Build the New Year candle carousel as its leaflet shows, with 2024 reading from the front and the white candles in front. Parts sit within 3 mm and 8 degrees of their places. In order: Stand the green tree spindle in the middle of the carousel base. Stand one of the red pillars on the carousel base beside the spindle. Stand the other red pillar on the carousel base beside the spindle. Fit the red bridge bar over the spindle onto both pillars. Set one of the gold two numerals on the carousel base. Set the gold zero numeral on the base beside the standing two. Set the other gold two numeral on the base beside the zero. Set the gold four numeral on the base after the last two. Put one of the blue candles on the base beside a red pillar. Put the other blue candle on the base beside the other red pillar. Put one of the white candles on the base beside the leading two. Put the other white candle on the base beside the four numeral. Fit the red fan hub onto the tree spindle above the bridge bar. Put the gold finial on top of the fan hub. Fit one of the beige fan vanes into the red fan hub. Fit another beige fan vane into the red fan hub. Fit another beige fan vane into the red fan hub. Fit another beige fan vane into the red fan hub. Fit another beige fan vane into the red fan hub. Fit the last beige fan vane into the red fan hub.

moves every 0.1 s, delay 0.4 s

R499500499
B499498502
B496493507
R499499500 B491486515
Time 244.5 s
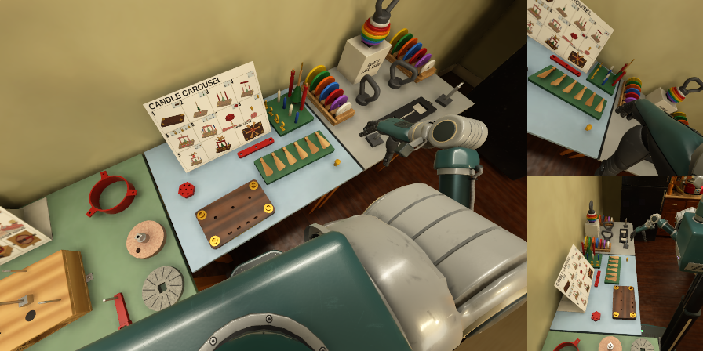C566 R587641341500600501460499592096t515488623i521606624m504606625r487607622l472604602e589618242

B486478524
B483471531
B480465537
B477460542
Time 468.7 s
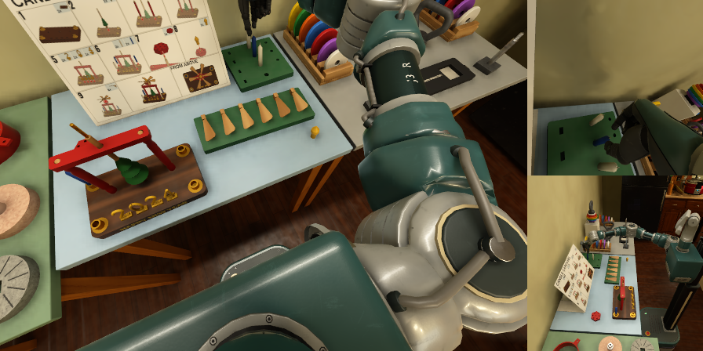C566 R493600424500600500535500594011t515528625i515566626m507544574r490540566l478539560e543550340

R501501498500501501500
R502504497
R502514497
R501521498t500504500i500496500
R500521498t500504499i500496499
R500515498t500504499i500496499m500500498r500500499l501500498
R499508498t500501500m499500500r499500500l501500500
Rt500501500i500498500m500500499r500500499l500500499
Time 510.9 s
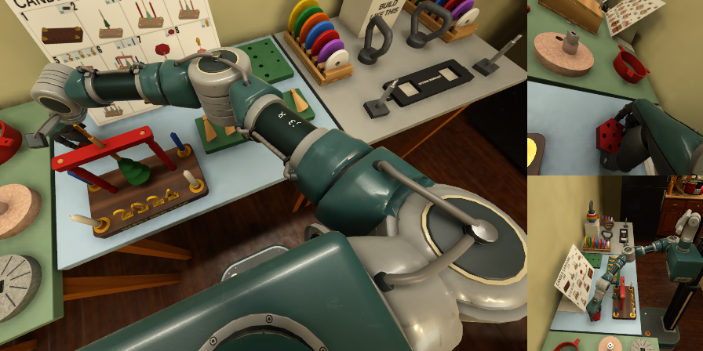C566 R381625332500600500401500514039t515510625i515585626m507544574r491540566l479539560e486567321

Rt500499500i500500499l500500501
Rt500504500i500496500m500499500r500500499l500500499
Ri500495500m500500497r500500497
Rt501506500i500494500l501500497
Rm500500497r500500497
Rt501506499m500500497r500500497l501501498
Rt500506499m500500497l500500498
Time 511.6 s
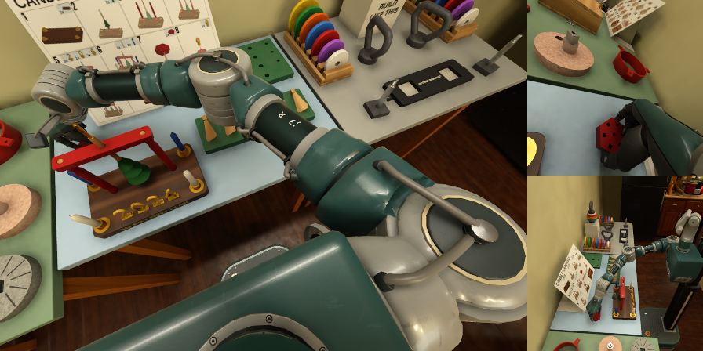C566 R381625332500600500401500514036t515512625i515582626m506543573r490540565l479539559e486567321

R500495499m500500497r500501498l500501498
R500488499
R500474499
R501461499
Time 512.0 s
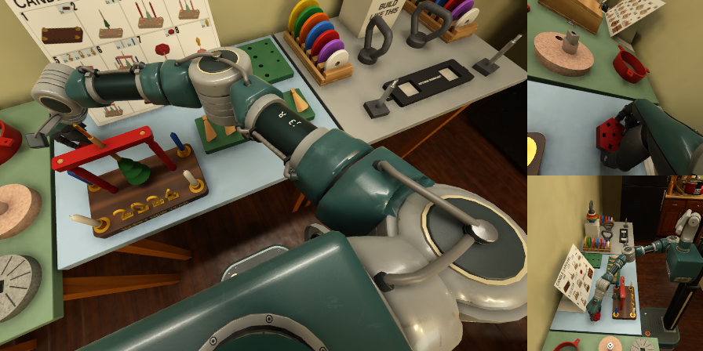C566 R381624332500600500401500514035t515512624i515581626m506544568r490540561l479540555e486567321

R502450498e502472505
R504447497
R512446493500503500500
R525447487500508500500
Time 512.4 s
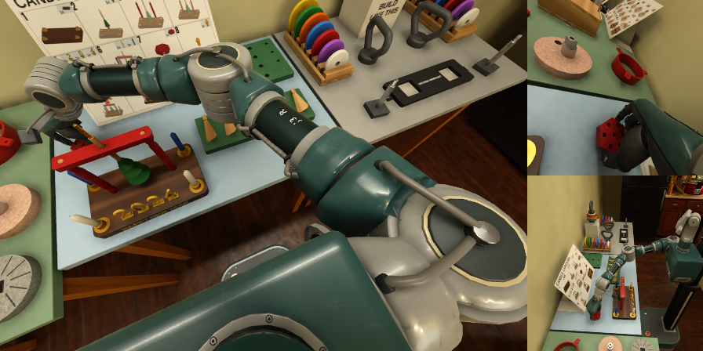C566 R381617332500600500401500514035t515512624i515581626m506544567r490541560l479540554e486562322

R540446480500512499500e535461519
R550446475500514499500e540456517
R555446471500516499500
R557447470500517499500
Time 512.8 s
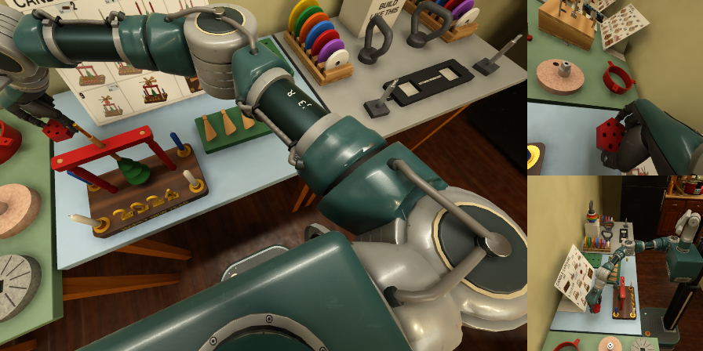C566 R384596330500600500401500517035t515512624i515582626m506544566r490541560l479540554e492549327

R555448471500517499500
R553451472500516499500e532461497
R544463476500513499500e526468495
R531482482500509499500
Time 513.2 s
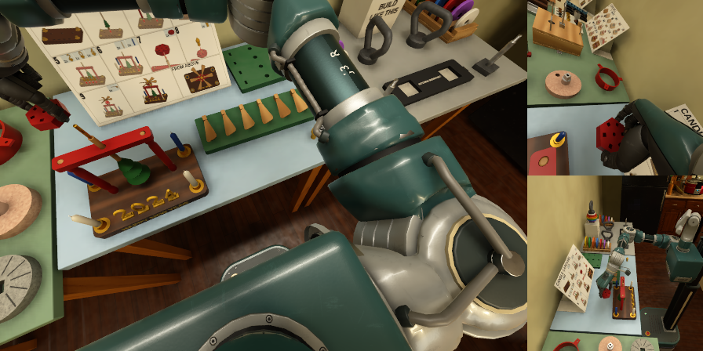C566 R406571318499600500408499540035t515512624i515582626m506544566r490541560l479540554e508531332

R516497490499505499500
R505501496
hold
R499500498500500499500
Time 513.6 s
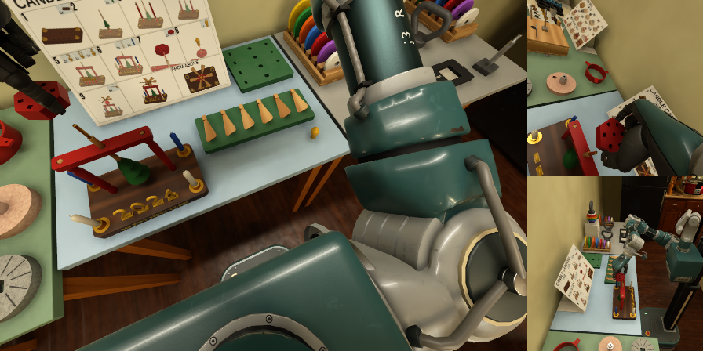C566 R423556310499600501417498555035t515512624i515582626m506544566r490541560l479540554e519518331

hold
R500500498
hold
hold
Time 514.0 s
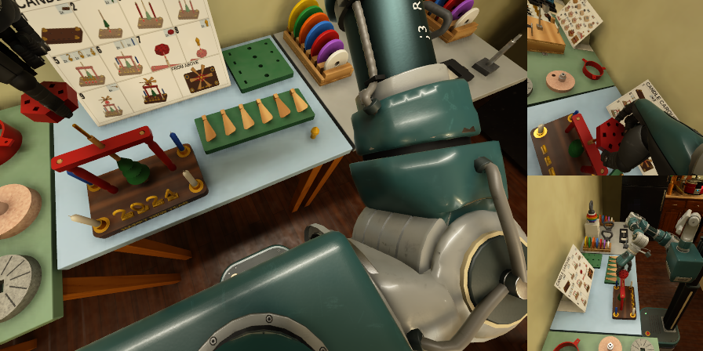C566 R426556308499600500418500558035t515512624i515582626m506544566r490541560l479540554e520518331

hold
Rt499505500i501494500m500501500r500501499l500500499
hold
R498500498
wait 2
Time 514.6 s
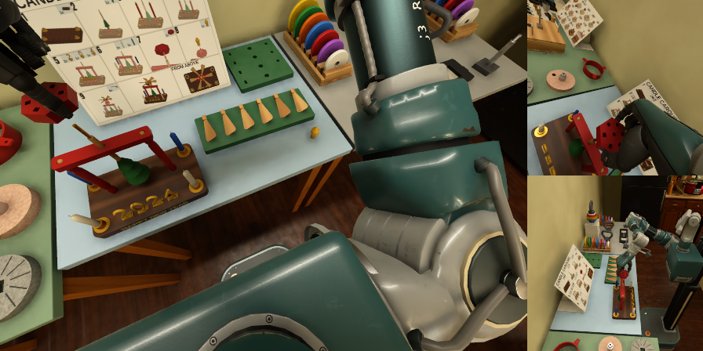C566 R426556308500600500418500558035t515512624i515581626m506544566r490541560l479540554e520518331

hold
hold
hold
hold
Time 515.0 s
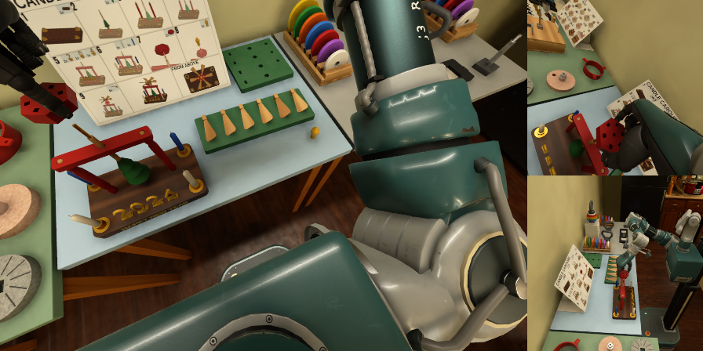C566 R426556308500600500418500558036t514512624i516581626m506544566r490542559l478540553e519518331

R499503498
R499507498500501501500
R499512497t501506500
R499515497499501501500
R499515497499501502500
R499512497
R500508498500501501500
R500506498
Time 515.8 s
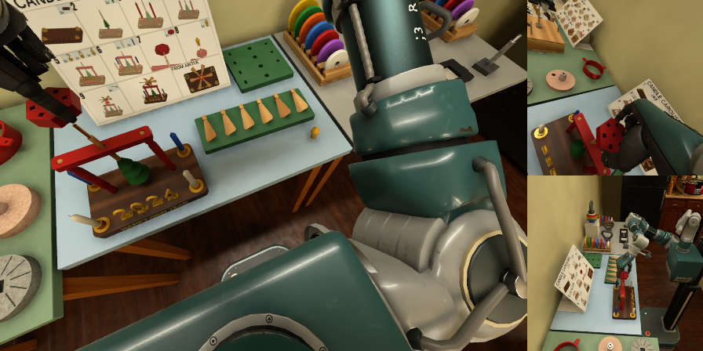C566 R426559307499600500419499559036t514512624i516581626m506544566r490542559l478540553e519520332

R499505498
R499504498
hold
hold
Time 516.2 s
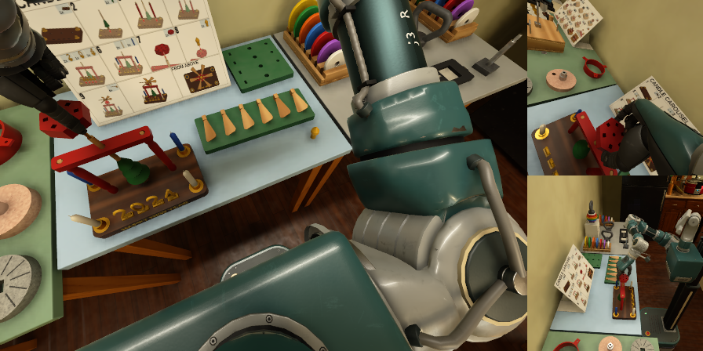C566 R425564307497600499420498560036t514512625i516581626m506544566r490542559l478540553e519522333

R500500499
hold
hold
hold
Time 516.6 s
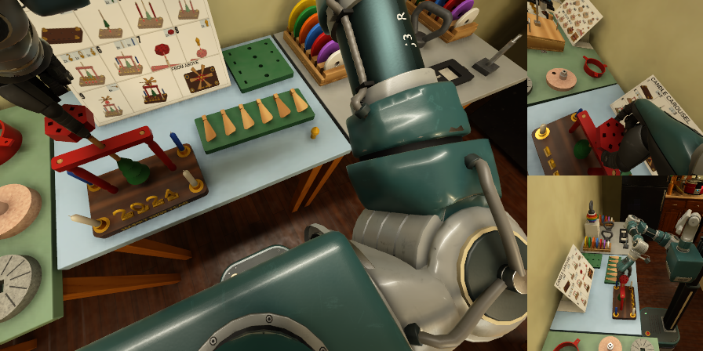C566 R425566307497600499420498560036t514512625i516581626m506544566r490542559l478540553e519523333

R499504499
R499508499
R499512498t502506499i500495499
R500514498
R500514498e500504502
R500511499
hold
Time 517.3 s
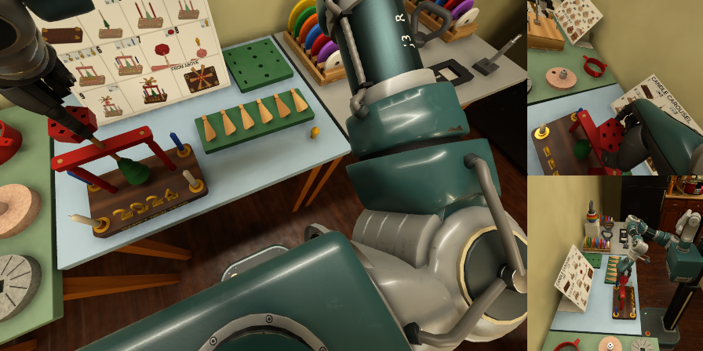C566 R425569307497600499420498560036t515512624i515581626m506544566r490542559l478540553e519524334

hold
hold
R499500498t499504500i500496500
Rt500501500i500499500
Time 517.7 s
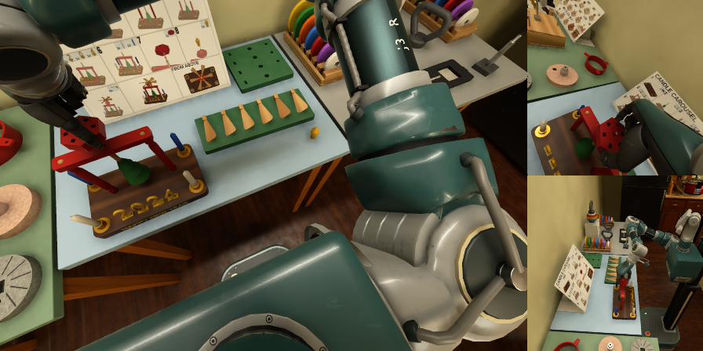C566 R425574307497600499420498560035t516512624i515582625m506544566r490542559l478540553e519526334

Rt500499500i500501500
Ri500501500
Rt500498500i500502500
Rt500497500i500502500
Rt500496500i500504500
